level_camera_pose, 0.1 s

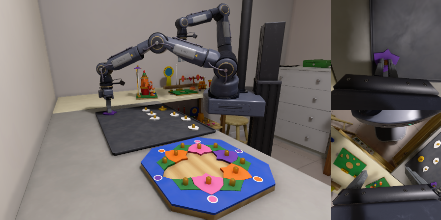R 108 23 1302, 0 100 0, -30 0 -95, 110. L -317 280 1009, 0 100 0, 41 0 -91, 11. Base. Camera 304, -1 27 96, 100 2 0
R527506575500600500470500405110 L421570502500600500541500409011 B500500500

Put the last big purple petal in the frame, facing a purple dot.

L421565502500600500541500409000
